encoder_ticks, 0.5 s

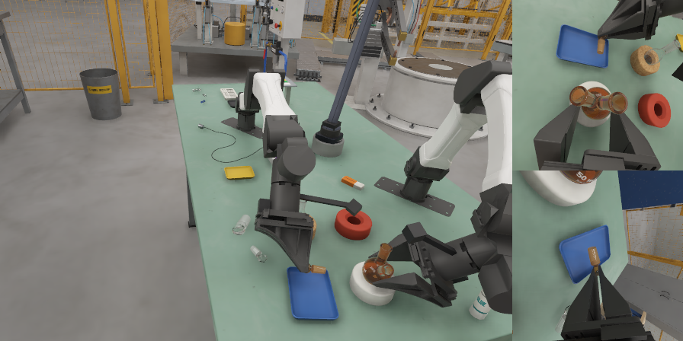R joints 48 67 34 32 99 92, 516 229 46, 60 43 -68, 48 48 73, 5. L joints -28 28 103 57 49 97, 438 335 51, 22 -63 -74, -81 -54 22, 49. Camera 909 402 500, -68 -51 -53, -63 77 6
2593,2815,2438,2407,3177,3094,5,1732,2367,3217,2699,2602,3157,49

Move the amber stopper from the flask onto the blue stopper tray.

2591,2836,2428,2413,3169,3100,1,1732,2367,3217,2699,2602,3157,44
